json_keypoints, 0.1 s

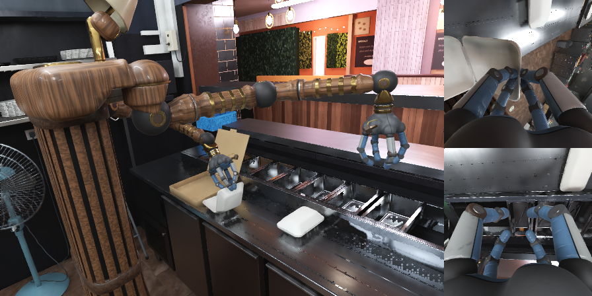R 725 -728 371, 1 -7 -100, 74 68 -4, 60, tips 0 -40 179, 39 0 179, 0 40 179, -40 0 179. L 472 -163 176, -10 -70 -71, 63 -59 50, 5, tips 0 11 179, 12 -2 179, 1 -13 178, -11 0 179. Camera -311 -1097 791, 59 74 -32, 76 -64 -9
{"right": {"points": [724.0, -720.1, 490.6, 695.9, -755.1, 372.3, 754.6, -701.3, 369.3], "thumb": [0.0, -39.6, 178.9], "index": [39.3, -0.2, 178.8], "middle": [0.1, 39.7, 178.9], "ring": [-39.8, 0.4, 179.0]}, "left": {"points": [483.2, -78.7, 260.4, 479.5, -170.1, 181.8, 463.9, -155.5, 169.4], "thumb": [0.0, 11.1, 178.6], "index": [11.5, -1.5, 179.3], "middle": [0.5, -13.2, 177.7], "ring": [-10.7, -0.1, 179.2]}}

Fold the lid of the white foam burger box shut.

{"right": {"points": [723.7, -720.2, 490.6, 695.7, -755.3, 372.4, 754.5, -701.4, 369.4], "thumb": [0.0, -39.4, 178.9], "index": [40.2, 0.0, 179.0], "middle": [0.3, 40.1, 179.1], "ring": [-39.9, 0.4, 179.0]}, "left": {"points": [489.4, -43.3, 251.3, 481.9, -145.2, 187.5, 469.0, -135.1, 176.0], "thumb": [0.0, 0.7, 172.6], "index": [-4.4, 2.4, 170.2], "middle": [-2.3, -2.0, 171.5], "ring": [5.3, -1.0, 169.9]}}
